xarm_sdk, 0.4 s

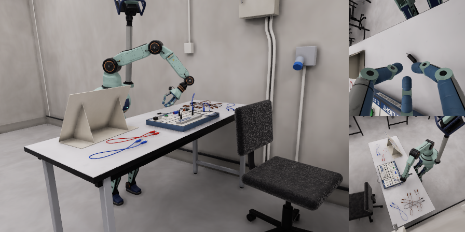R 365 162 824, -46 -59 -66, 41 52 -75, 19, tips 0 -17 147, 16 9 146, -15 9 146. Base. Camera 1603 -1238 1174, -62 75 -23, 78 63 -3
arm.set_servo_cartesian([364.8, 162.3, 824.3, -131.6, 0.2, 142.1])
arm.set_gripper_position(115)
arm.move_thumb(0.0, -17.1, 147.0)
arm.move_index(15.5, 8.8, 146.4)
arm.move_middle(-15.5, 9.1, 146.3)
base.move(0.0, 0.0, 0.0)

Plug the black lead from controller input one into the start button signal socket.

arm.set_servo_cartesian([364.0, 160.6, 813.0, -131.7, 0.3, 142.1])
arm.set_gripper_position(117)
arm.move_thumb(0.0, -17.0, 146.9)
arm.move_index(15.3, 8.7, 146.3)
arm.move_middle(-15.4, 9.2, 146.5)
